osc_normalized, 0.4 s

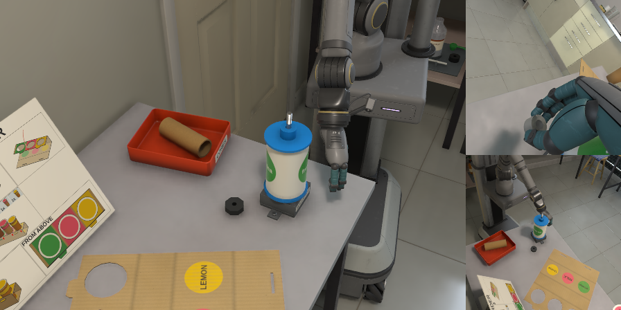R 507 23 55, 1 0 -100, 98 21 0, 15, tips 13 25 104, 20 51 105, 6 53 106. Base. Camera 1316 75 831, -71 -23 -66, -29 96 -3

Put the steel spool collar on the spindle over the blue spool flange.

[0.001, -0.011, 0.561, 0.001, 0.010, 0.119, 0.99, 0.000, 0.000, 0.000, 0.000, 0.000, 0.000, 0.000, 0.000, 0.000, 0.000, 0.000, 0.000]
